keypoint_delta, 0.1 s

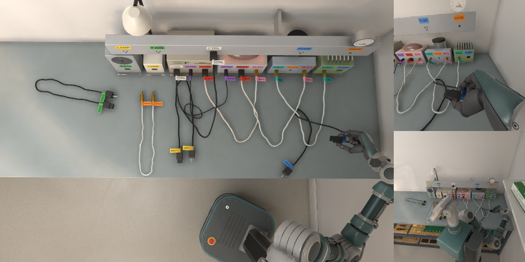R 567 1168 123, -62 77 16, 25 0 97, 10, tips 17 29 123, 16 63 125, 6 45 63, -10 43 56, -22 42 51. Base. Camera 2125, 0 99 13, 100 0 0

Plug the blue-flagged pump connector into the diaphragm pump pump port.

R504500507507499535509499514t503531487i505468484m500500500r500499500l500500500 B500500500
